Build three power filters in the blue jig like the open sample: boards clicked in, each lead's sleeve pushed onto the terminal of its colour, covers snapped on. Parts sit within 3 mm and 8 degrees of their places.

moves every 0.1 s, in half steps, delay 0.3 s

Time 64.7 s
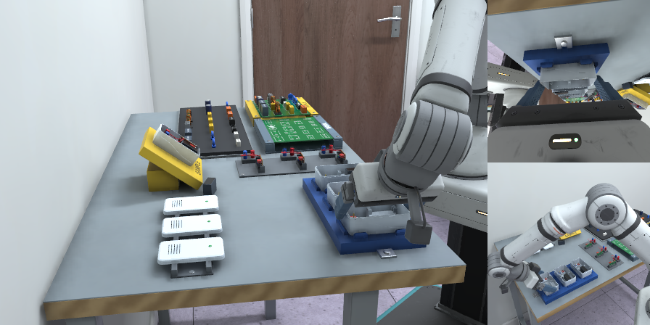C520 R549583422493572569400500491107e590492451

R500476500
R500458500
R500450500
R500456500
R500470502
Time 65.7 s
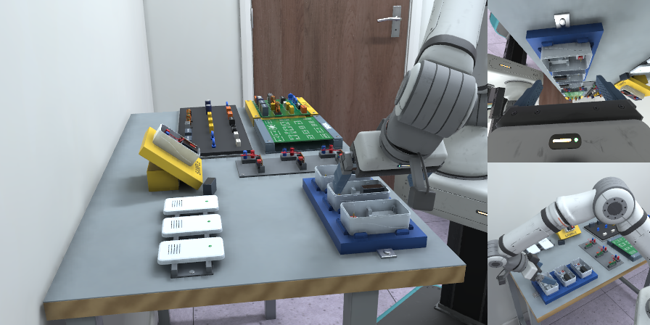C520 R549572422493572569400500491107e592488454

R474500518496500501460
R451500534489502502460
R433502545485506503460
R415504556477508502460
R406504561471510503460
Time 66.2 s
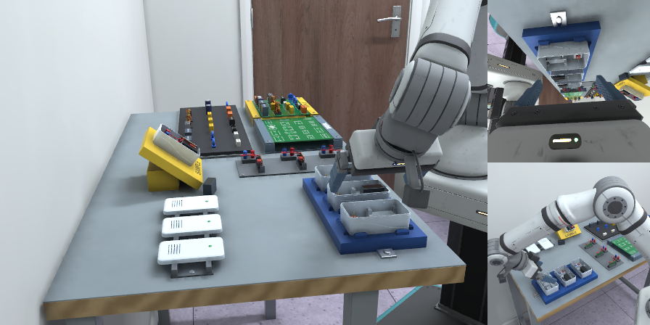C520 R545572424493574567400499491099e590487457

R404504562467510504460
R406502561464512506460
R406504559462512506500
R406502559463514504500
R406502559463514502500
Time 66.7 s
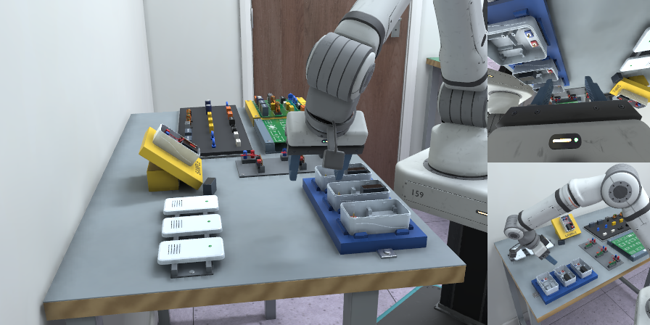C520 R523573438496587549400496499054e582482472

R407502557465514502500
R404504560467514500500
R404504560469512501500
R413514556474510499500
R427522548478508500500
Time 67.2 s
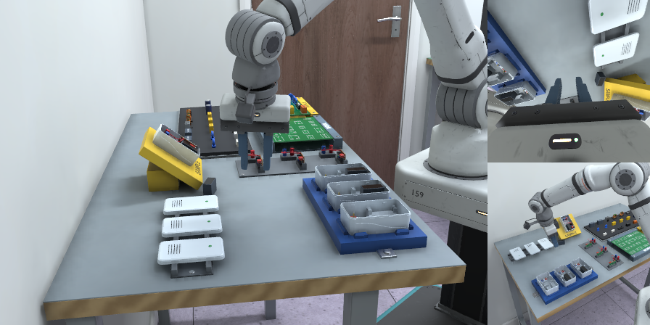C520 R499574453499598520401496513028e572481486

R452528530486506500500
R475528516492504501500
R493518503
hold
hold
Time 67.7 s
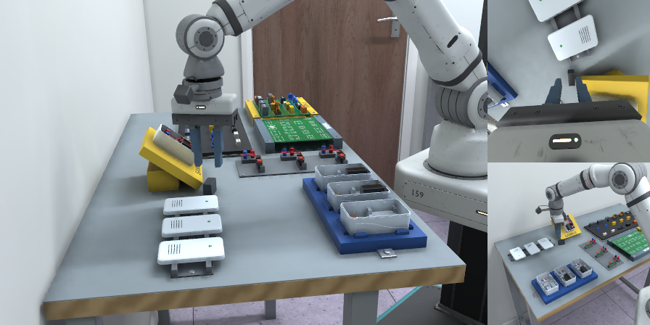C520 R480578464500600500402500521028e562487492

hold
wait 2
R502516500
R504534499500502500500
R504546499
R502542498
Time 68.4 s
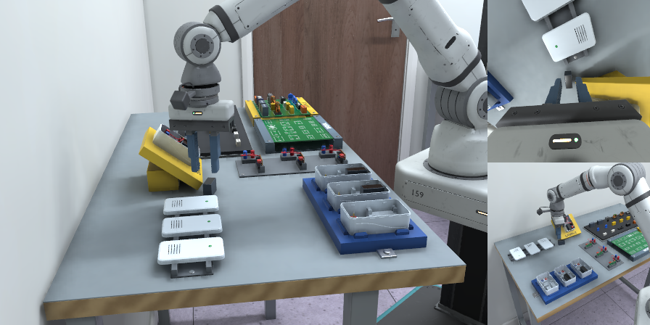C520 R480580464500600500402500521028e561487492

R500526500
hold
R500500500
hold
R500500500500500500482
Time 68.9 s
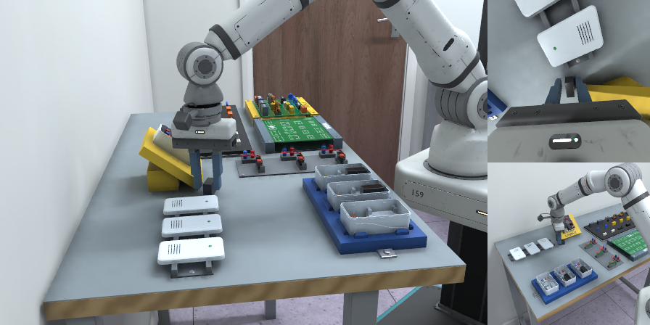C520 R480589464500600500402500522028e559489491

hold
hold
hold
hold
hold
R502496502
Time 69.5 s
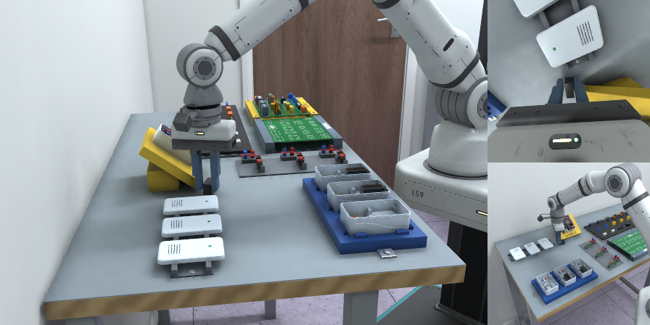C520 R480589464500600500402500522017e559489491

R500486502
R500470500500502500500
R503446496500506500500
R512430492500512500500
R536428478500522500500
R562440460500530500500
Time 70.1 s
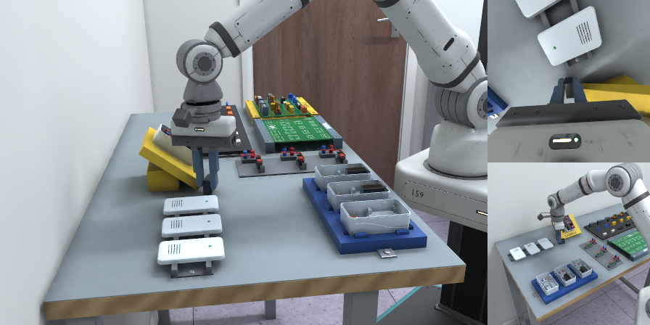C520 R480585464500600500403500523016e561488492

R578464447500538500500
R585486446500542500500
R585498446500544498500
R585498446500546500500
R582498448500548500500
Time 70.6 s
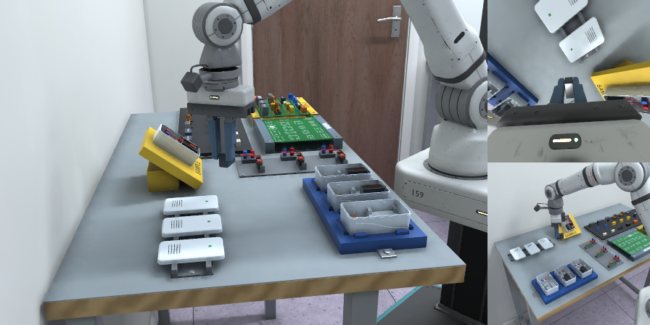C520 R493571455499600500411500546016e574479491

R582500448500548500500
R582500448500548498500
R582500448500548498500
R582498448498546500500
R583500446498546500500
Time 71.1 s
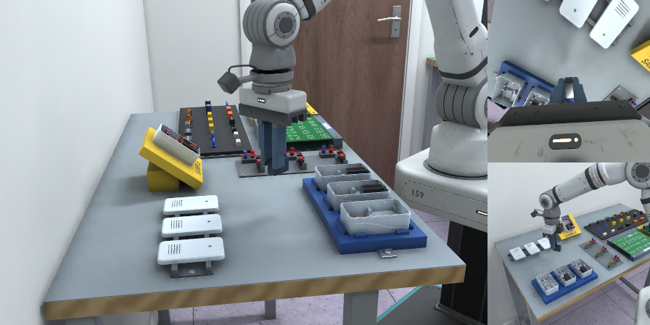C520 R513571443499600500434499575016e584474489

R587500444500544500500
R587500444500542500500
R582504448500534500500
R571506456498528500500
R550514468498518498500
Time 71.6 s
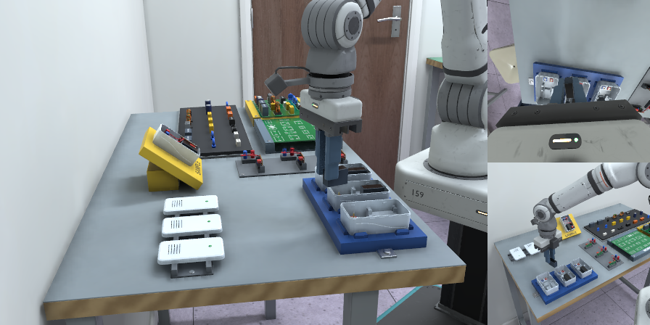C520 R534572430500600500469500595016e594471486

R530516481498510498500
R512512492500504500500
R502504498500502500500
hold
hold
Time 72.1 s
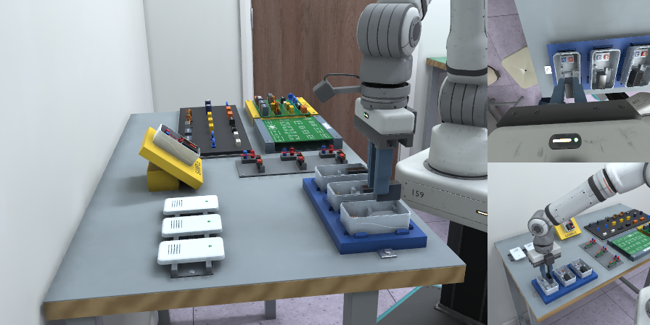C520 R550574420500600500490500599016e600470483

R502514498
R506528499
R506536501
R502532500
R502528500
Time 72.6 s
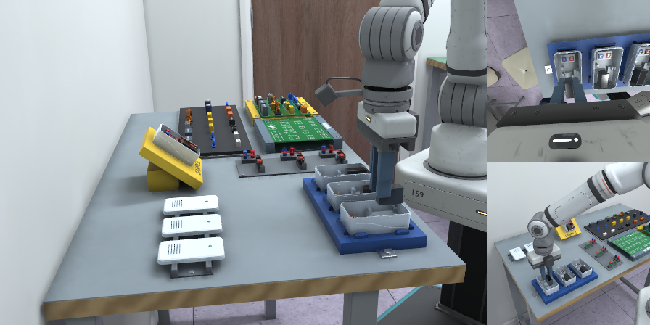C520 R550575420500600500490500600016e599470483

R500522500
R500512500
hold
hold
R500502500500500500510
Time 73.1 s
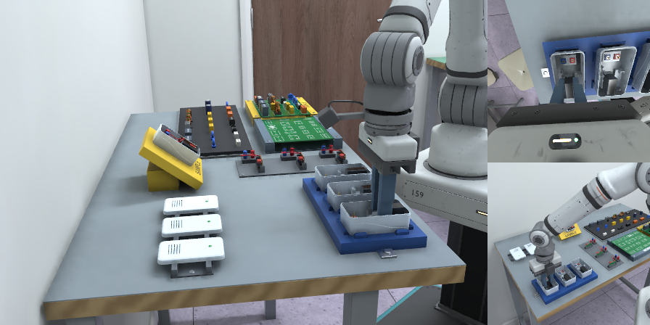C520 R551583420500600500490500600016e597472480

R500502500500500500505
hold
hold
R500494500
R500478500
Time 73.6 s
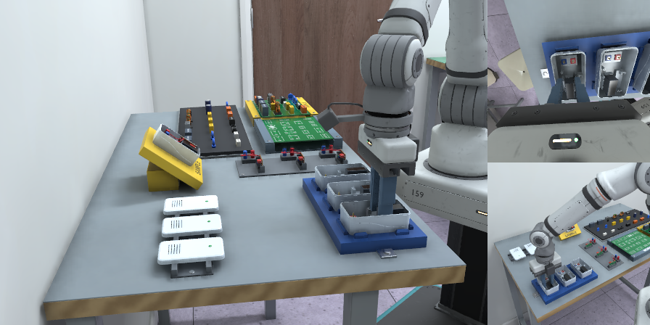C520 R551584420500600500490500600021e597472480

R500466512500496500500
R502458537500488500500
R501468565500476500500
R501480587500464500500
R501494598500454500500
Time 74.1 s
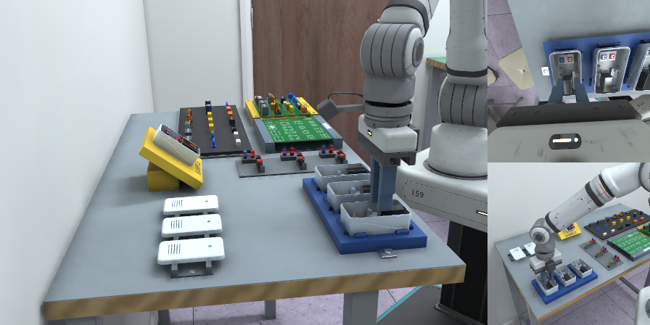C520 R551579421500600500489500599021e599471482

R501498596500448500500
R502500592500446500500
R501500587502444500500
R501500586502442500500
R501500584502442500500
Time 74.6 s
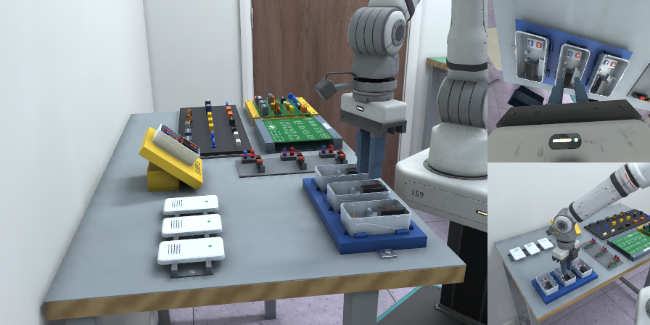C520 R551576446500600499450501586021e607465498

R501500584500442500500
R501498584502442500500
R501498586502442500500
R501500586502444500500
R500500589500446500500
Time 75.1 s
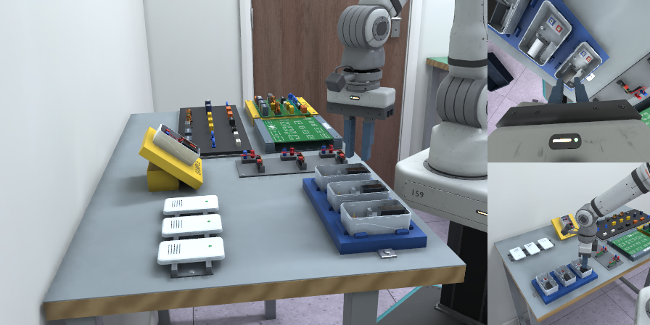C520 R551576467500600499414500551021e614463508

R500500593500446500500
R500502591502450500500
R501506586502458500500
R502512567502470500500
R500516545502480500500
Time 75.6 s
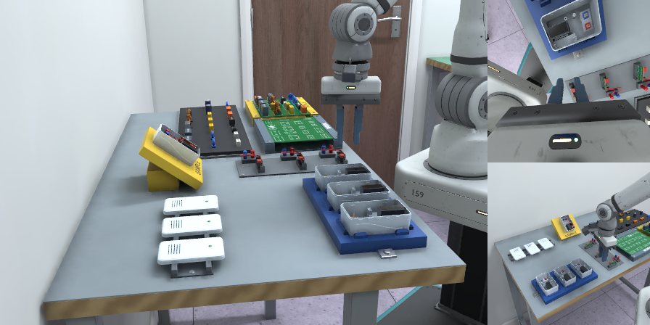C520 R551576490500600499400500507021e622462514

R500516524
R498510510502496500500
hold
hold
R498514500
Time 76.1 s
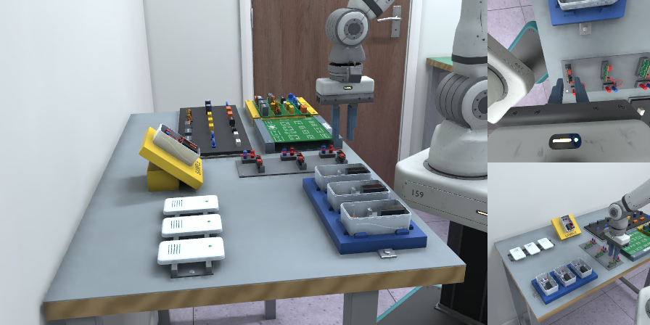C520 R551579501500600500400500490021e622462514

R496528501
R496538501
R500534500
R502522500
R500508500
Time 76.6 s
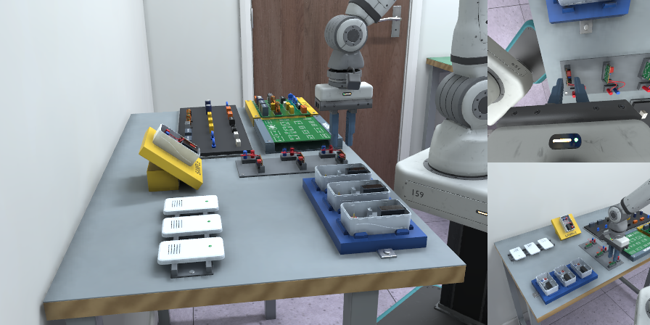C520 R550584501500600500400500490021e618462513

hold
hold
R500500500500500500486
hold
hold
hold
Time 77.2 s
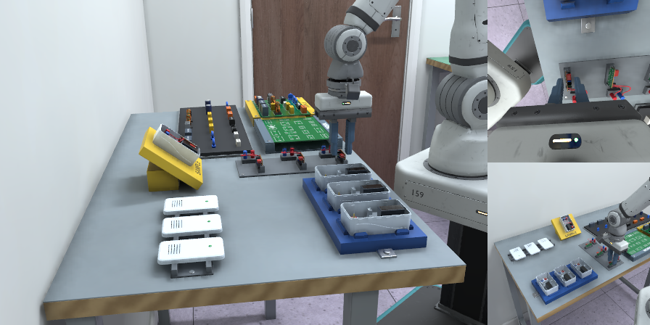C520 R551587501500600500400500490021e615463513

hold
hold
R500490500500500500497
R500476500500500500497
R498458498500490500497
R497446493500474500500
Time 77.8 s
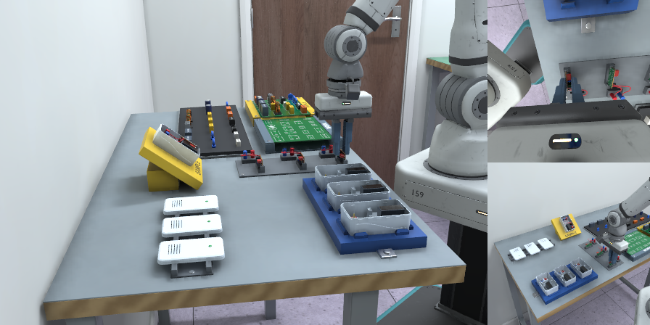C520 R551587501500600500400500490010e616463513

R497442485500456502500
R497444473499444504500
R494456462499436504500
R492470454501434504500
R493484450501432504500
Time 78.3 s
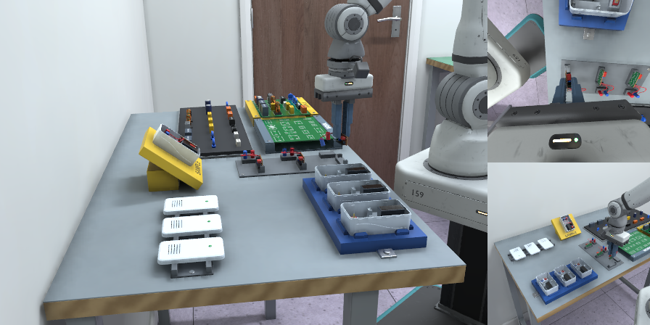C520 R550574498498600500407498464010e626462515

R493492446501432504500
R493498448501432504500
R491500446503432505500
R491500446503432505500
R492502442503432505500
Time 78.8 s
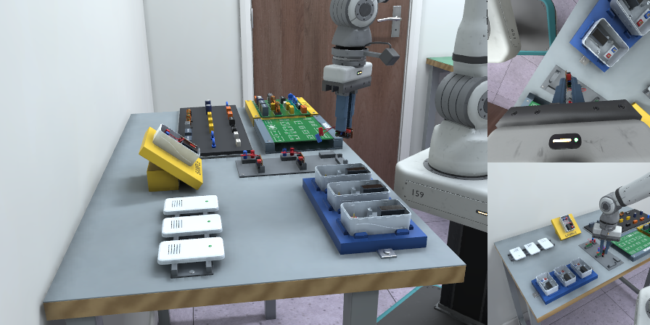C520 R549569487495600500438496421010e626462515

R492504442503438505500
R494508444503446505500
R494512454504458503500
R497516469502472502500
R497512483500484502500
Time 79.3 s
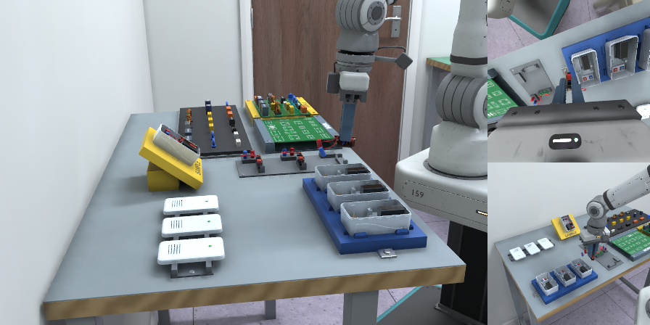C520 R547570471491600499496499400010e619462512

R499506494
hold
hold
hold
hold
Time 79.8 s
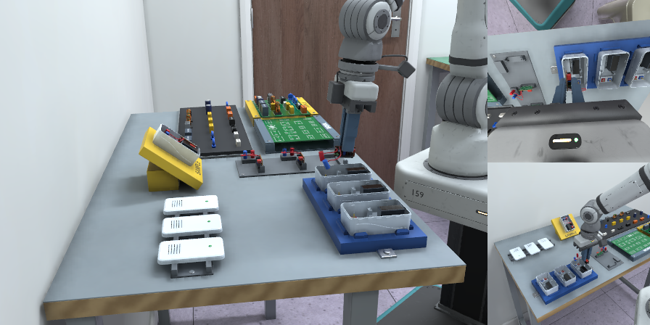C520 R546573466489599499510500401010e617463509

hold
R500508500
R500516500
R498520500
R498518502
R500516502
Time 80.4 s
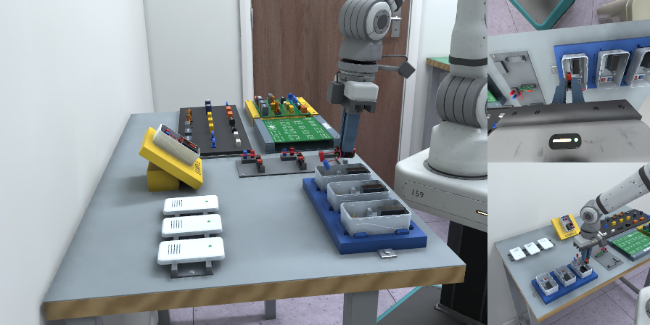C520 R546574466490599499510500401010e616463509

R502512500
R506506499
R508504501
R512506502
R514510502500500498500
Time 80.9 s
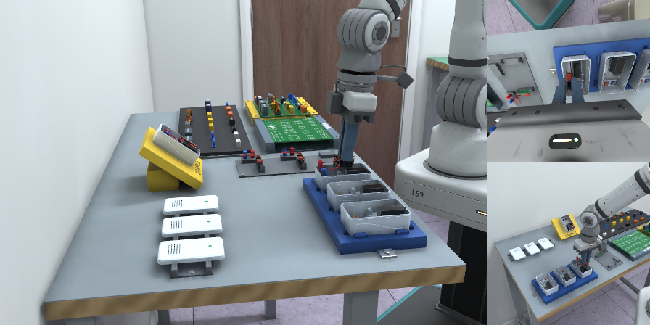C520 R546578466490599499510500400010e614463508

R512510502501500494500
R506506501502500488500
R502504500500500486500
R502502500500500486500
R502504500502500490500
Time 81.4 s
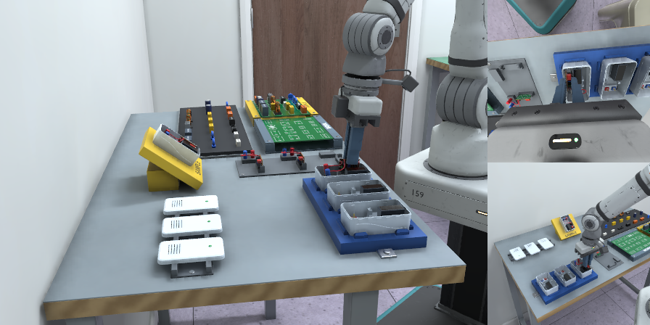C520 R549580467491600499510500401010e614463508

R500506500
R500506500
hold
hold
hold
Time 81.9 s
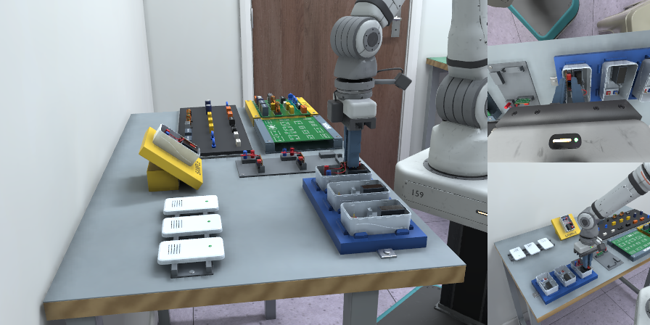C520 R549581467500600500510500401010e609464505

hold
hold
hold
hold
hold
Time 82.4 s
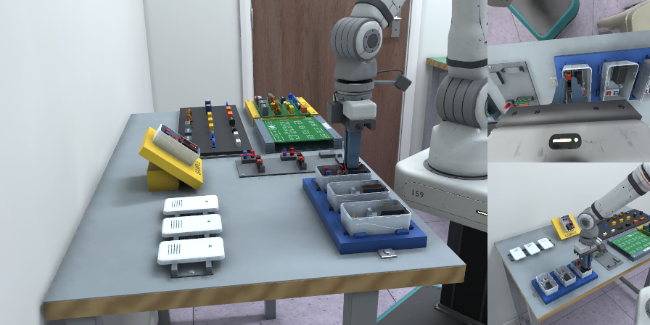C520 R549581467500600500510500401010e609464505

hold
R500500500500500500510
R500500500500500500504
hold
R500494502
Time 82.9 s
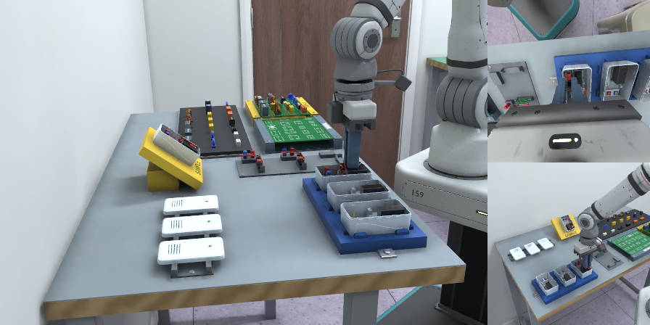C520 R549581467500600500510500401010e609464505

R498488502
R498488500
hold
hold
hold
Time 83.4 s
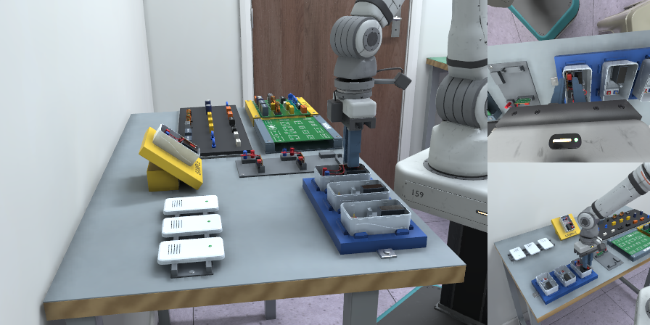C520 R549580467500600500510500401014e610464506

R500500500500500500486
hold
hold
hold
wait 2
R500502502
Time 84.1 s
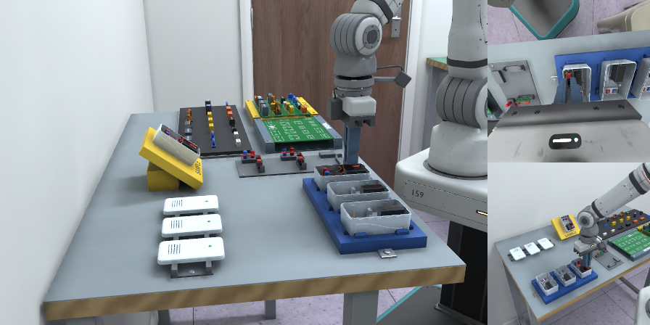C520 R549579467500600500510500401000e610464506

R498508502
R498518502
R498526500
R500528500
hold
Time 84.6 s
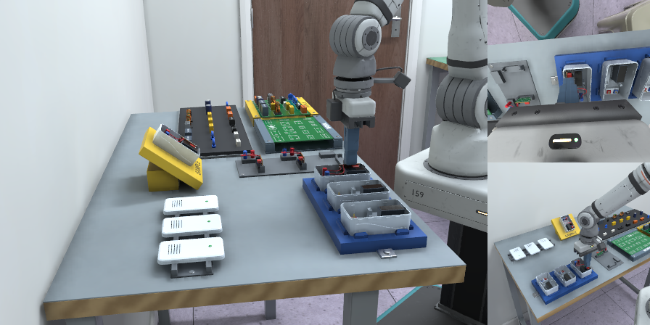C520 R548581467500600500510500401000e609464505

R500516500
R500498500
R488486498
R467486492
R448492487
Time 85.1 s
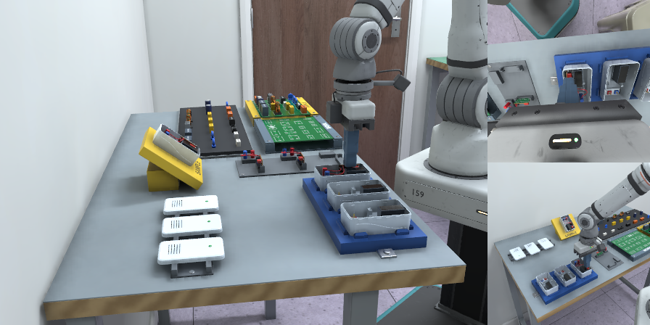C520 R548581467500600500510500401000e609464505

R440500483
R449502487
R473510493
R492518499
R502526500
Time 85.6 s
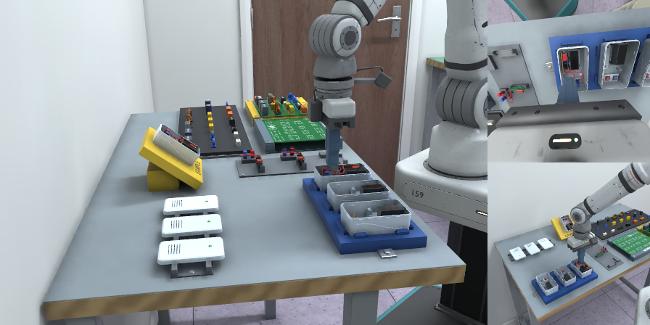C520 R538579464501600500510500401000e603465502

R502528500
R502528500
R500518500
R500498500
R501486492
